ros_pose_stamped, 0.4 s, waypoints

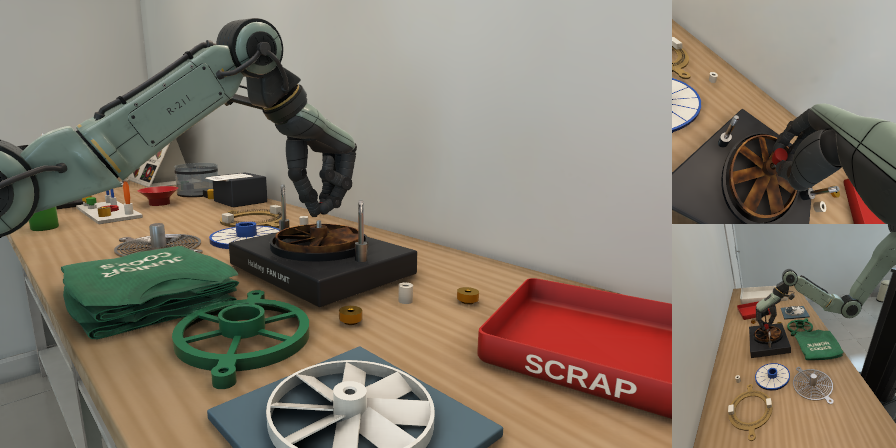R 649 -172 111, 0 0 -100, 98 -18 0, 1, tips 16 46 146, 33 75 151, 7 58 143, -13 52 67. Base. Camera 81 -676 269, 75 62 -24, 63 -77 -2
pose: {position: {x: 0.6486, y: -0.1720, z: 0.1113}, orientation: {x: -0.769, y: -0.639, z: -0.001, w: 0.000}}
gripper: {position: 0.0012}
thumb: {thumb_x: 0.0157, thumb_y: 0.0463, thumb_z: 0.1458}
index: {index_x: 0.0330, index_y: 0.0754, index_z: 0.1508}
middle: {middle_x: 0.0066, middle_y: 0.0578, middle_z: 0.1435}
ring: {ring_x: -0.0135, ring_y: 0.0521, ring_z: 0.0673}
base: {forward: 0.0000, left: 0.0000, turn_left: 0.000}

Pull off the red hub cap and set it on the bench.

pose: {position: {x: 0.6484, y: -0.1735, z: 0.1437}, orientation: {x: -0.769, y: -0.639, z: -0.001, w: 0.000}}
gripper: {position: 0.0000}
thumb: {thumb_x: 0.0240, thumb_y: 0.0519, thumb_z: 0.1447}
index: {index_x: 0.0286, index_y: 0.0609, index_z: 0.1463}
middle: {middle_x: 0.0078, middle_y: 0.0618, middle_z: 0.1456}
ring: {ring_x: -0.0135, ring_y: 0.0514, ring_z: 0.0675}
